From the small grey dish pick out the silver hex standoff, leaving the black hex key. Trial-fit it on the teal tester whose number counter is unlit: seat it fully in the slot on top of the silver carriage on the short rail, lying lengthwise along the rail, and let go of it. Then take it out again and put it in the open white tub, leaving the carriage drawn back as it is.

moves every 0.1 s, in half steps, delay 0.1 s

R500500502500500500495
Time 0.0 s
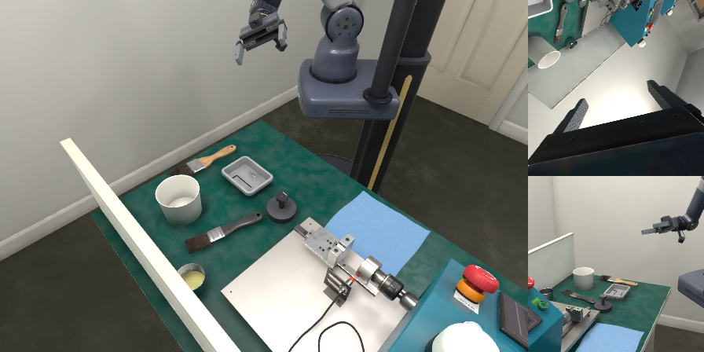C547 R498591443497507400589456494110e530507503

R501508496503494507500
R500522486507486517485
R500536476515472535500
R499546467520460552488
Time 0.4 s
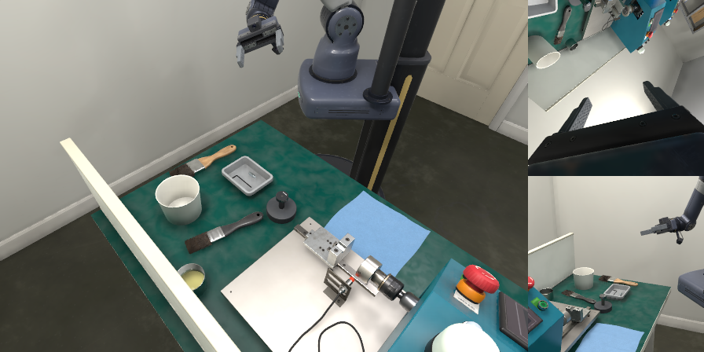C547 R498595441503511401593464499095e527508502

R497548465520452564500
R497548467519448572487
R498544471517448574500
R500540472512444575487
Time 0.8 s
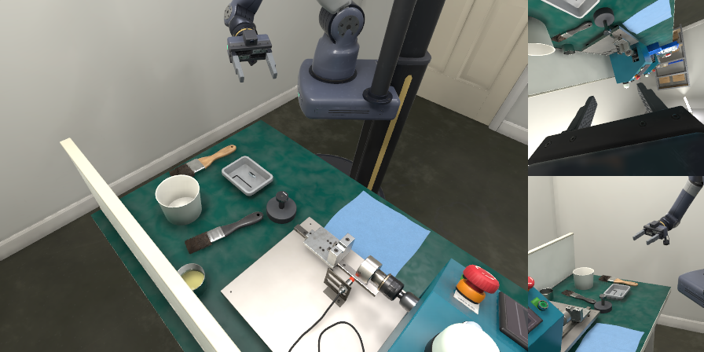C547 R498605433528532410594509532073e521511497

R500538474508442574500
R500536476507442570487
R500536476505438570500
R500536476503436569487
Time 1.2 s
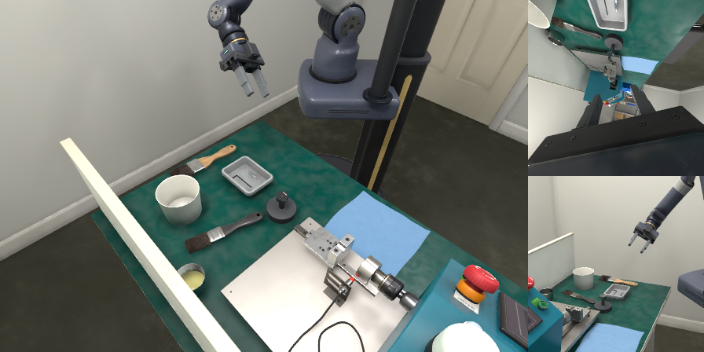C547 R498613427540556427555549568051e521512490

R500536478502434565500
R500534478502430563487
R499534480501430559500
R499534480499428557487
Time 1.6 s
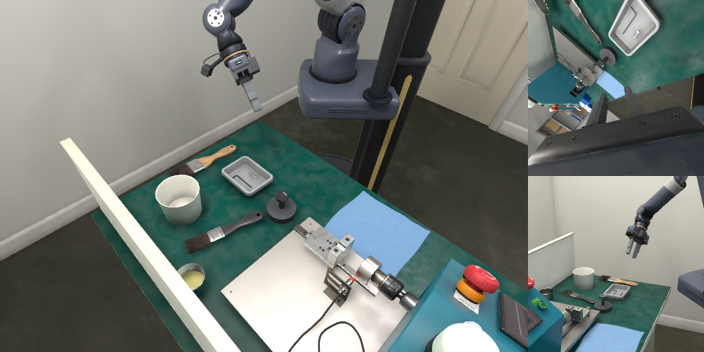C547 R497621422540576449487560579029e522513483

R499536482500426553500
R499538480500422551494
R499540480500420549500
R501540482501420545500
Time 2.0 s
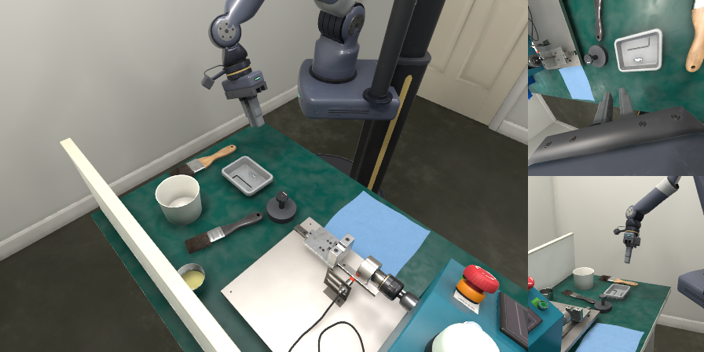C547 R497630417531590469427543553014e524515475

R501542482501418543500
R501544484504416539500
R499548484504414537500
R499554484507414533500
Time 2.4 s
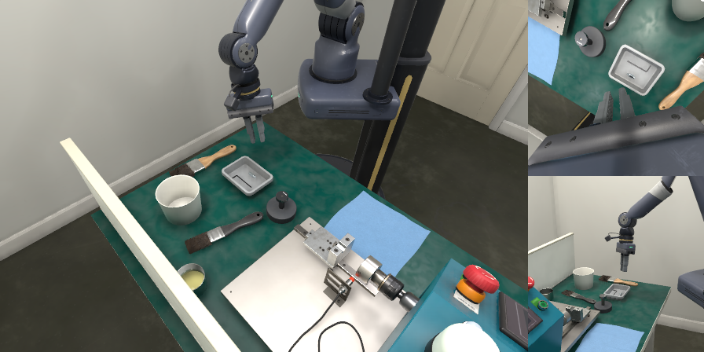C547 R497640413516598486401515496014e525519466

R500560486509416530500
R500566488510418524500
R499558492508438515500
R500544498507466507500
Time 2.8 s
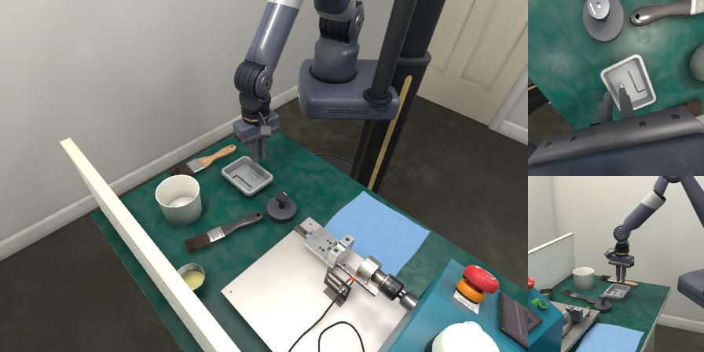C547 R497653410502600497421500439014e525525455

R502526502504486503500
R500514500
R500506502500500500500
hold
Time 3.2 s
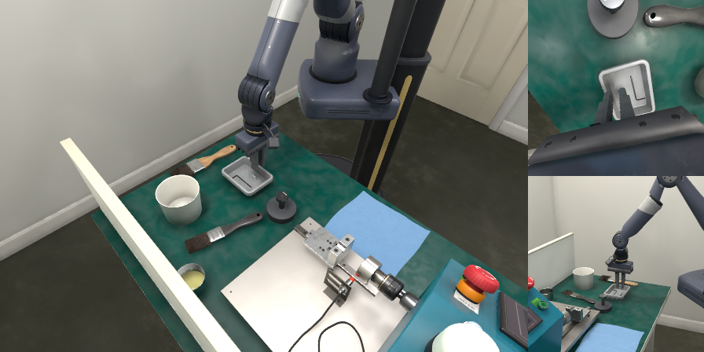C547 R497659410500600500427500431014e524530450

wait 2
R502500500
R500502500
R496512501
R494524501500502500500
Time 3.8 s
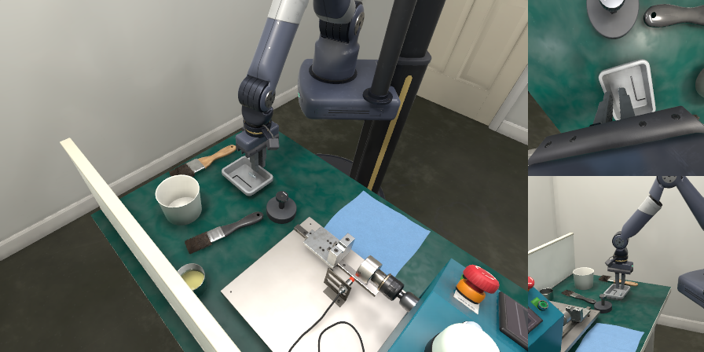C547 R497659409500600500427500431014e524530450

R494536501
R496538501
R498534502
R500524502
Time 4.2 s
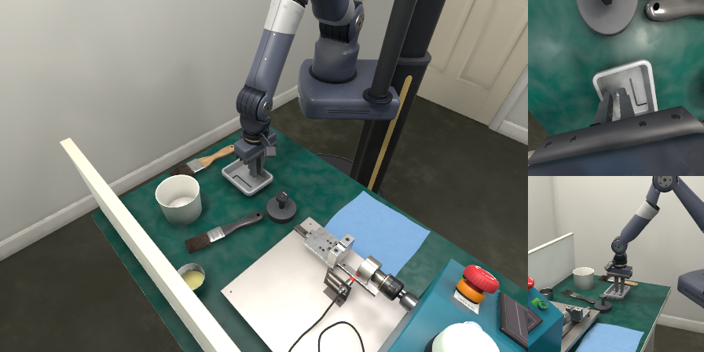C547 R495666409500600500427500432014e521535447

R500518502
R500512500
R502506500
hold
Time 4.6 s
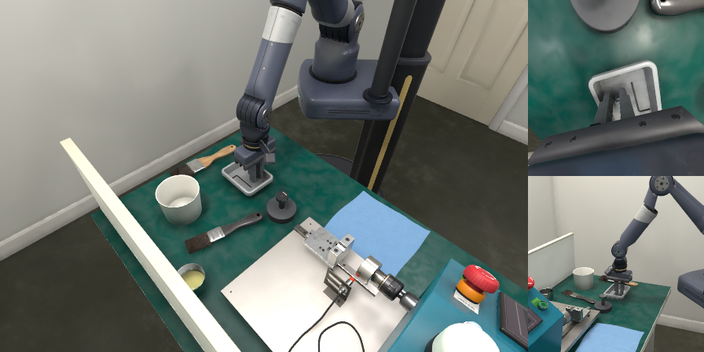C547 R495670409500600500427500432014e519538445

hold
R500500502
hold
hold
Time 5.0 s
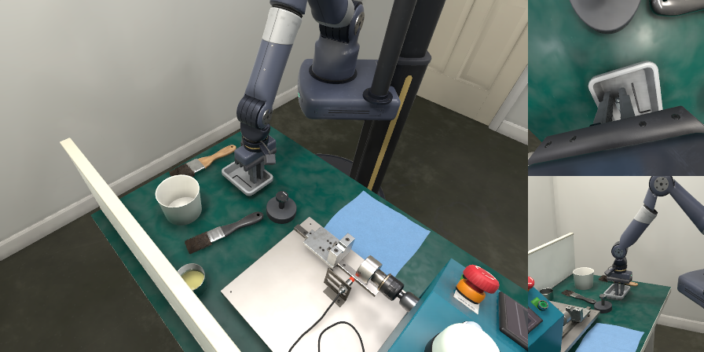C547 R495671409500600500427500432014e519538445

R500498502
hold
hold
R502498502500500500486
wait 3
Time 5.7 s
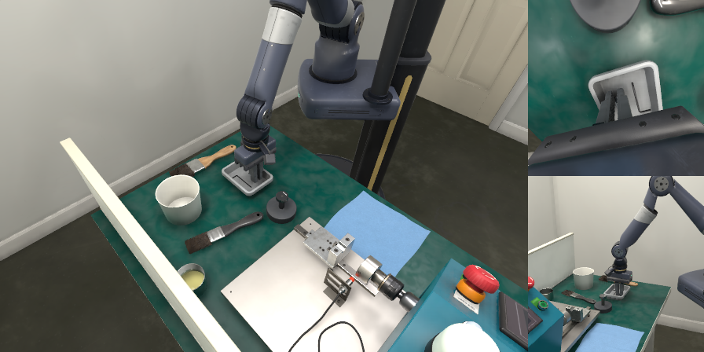C547 R495671410500600500427500432006e519538445

hold
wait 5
R502484500
R502466500
R504444499497500504500
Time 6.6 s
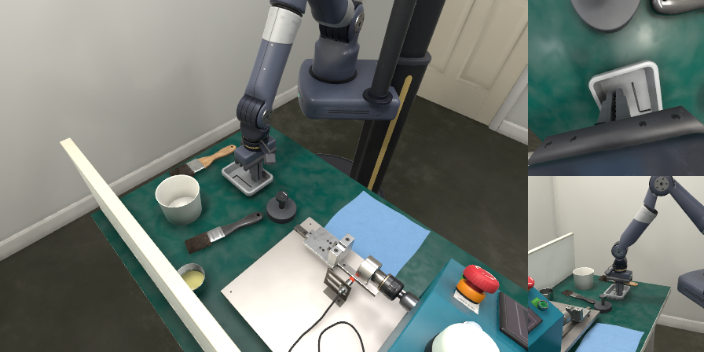C547 R495670410500600500427500432005e519537445

R507426493492500509500
R518416475485500516500
R530416454480500521500
R542424438480500523500
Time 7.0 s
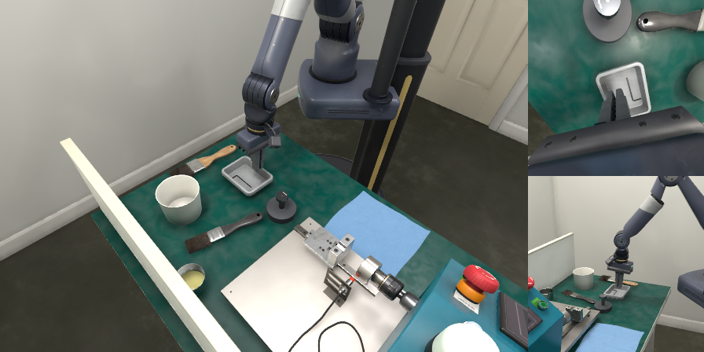C547 R497655407493600494427491432005e527527452

R548436427480500521500
R551452421481500519500
R554458413483500518500
R556466414485500516500
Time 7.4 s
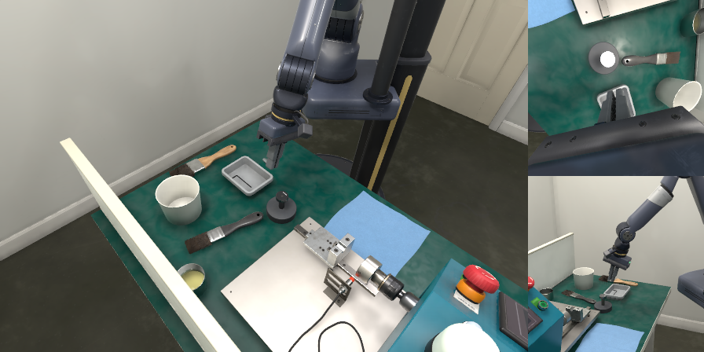C547 R507641391477595480430469435005e540520454

R557472412486498514500
R559480412488498510500
R559484410491500509500
R557488410493500507500
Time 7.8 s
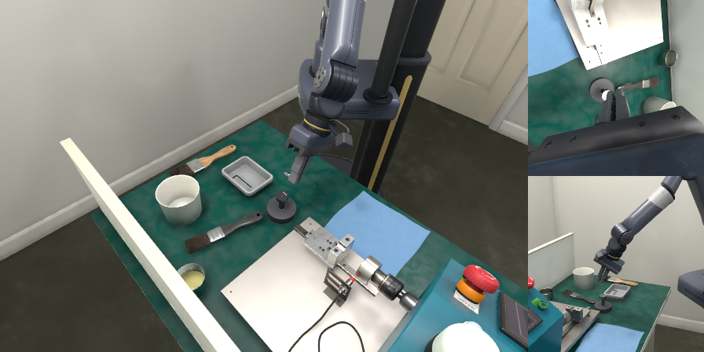C547 R518636375469590471434457438005e549522449

R559492410493500505500
R557498412495500503500
R557504412497500504500
R554512415
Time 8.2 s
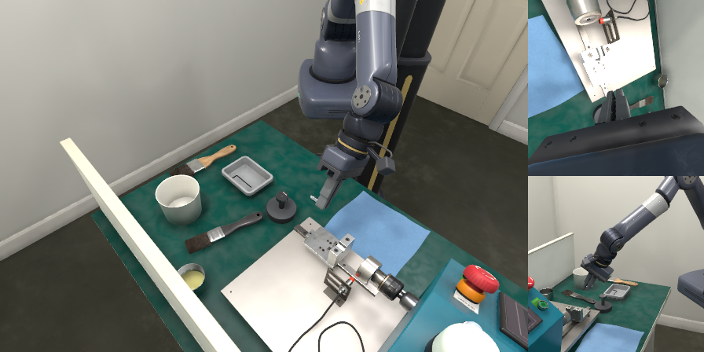C547 R532634352464587467436451441005e557530439

R551516423
R537516443
R521514469
R510508485
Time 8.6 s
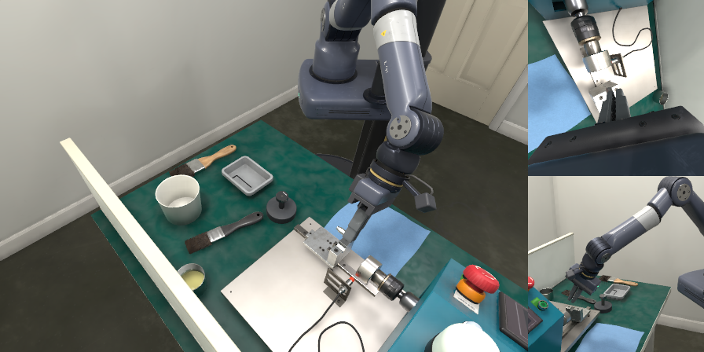C547 R543637336463587467437450441005e562543429

R505504495
R500502498
R500500500
hold
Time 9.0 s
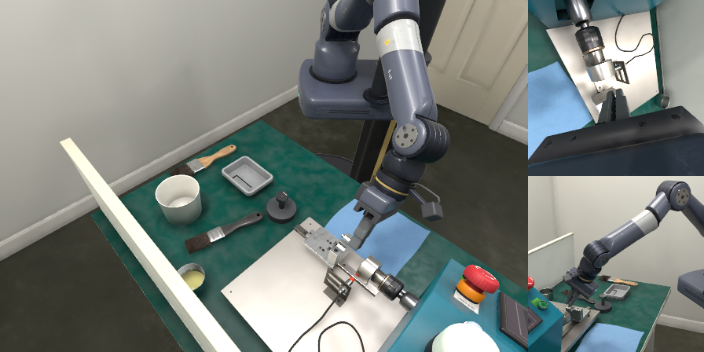C547 R545639334463587466437450441005e563545427

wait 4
R497498504
hold
hold
hold
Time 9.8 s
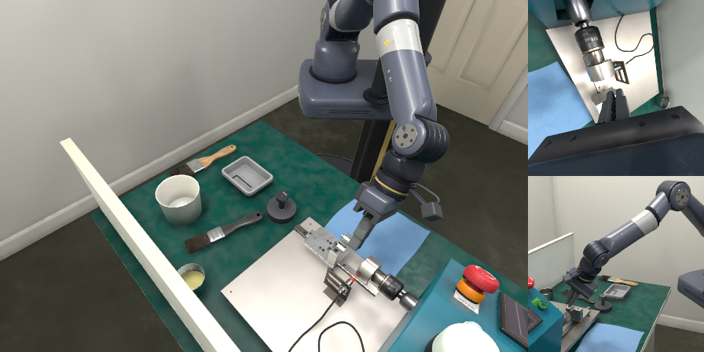C547 R544639334463587466437450441005e563545427

R495508503
R493518503
R493526503
R495526503498500498500
R497522504
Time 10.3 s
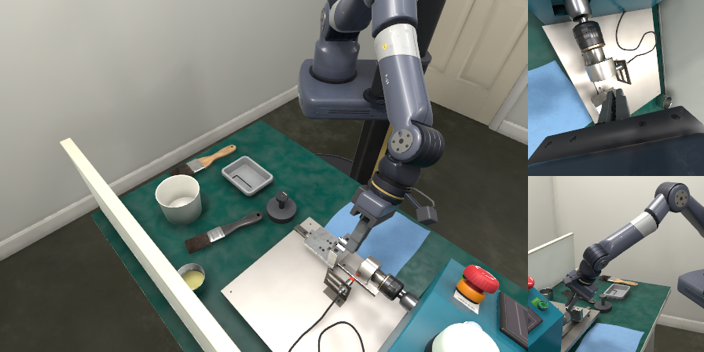C547 R544643334463587466437450441005e563547426

R500518502
R502514500
R500510502
R498508502
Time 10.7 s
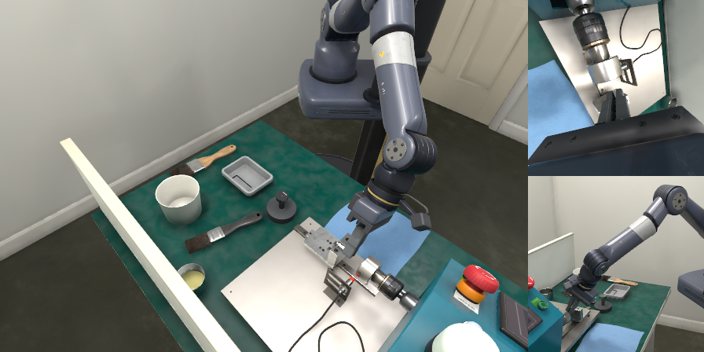C547 R543647334464587466436450441005e562549425

hold
hold
R497500504
hold
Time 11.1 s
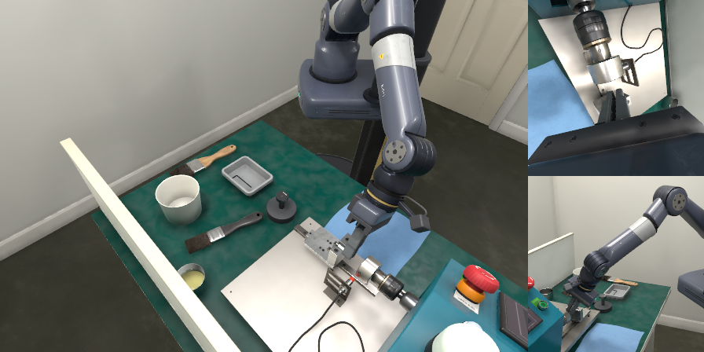C547 R543648334464587466436450441005e562549425

R495500505
R497500504500502500516
hold
hold
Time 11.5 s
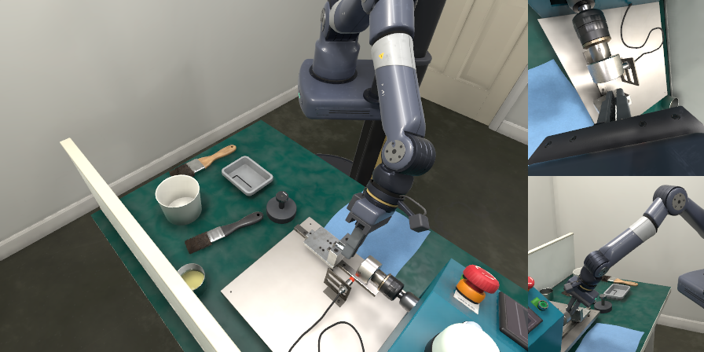C547 R543648334464587466436450442010e562549425

hold
R496496501
R498486502
R498476502
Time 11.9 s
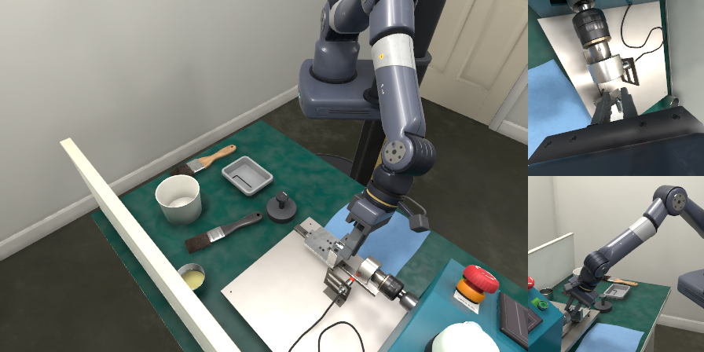C547 R543648334464587466436450441020e562549425

R500468502
R500472502
R500478502
R500490502
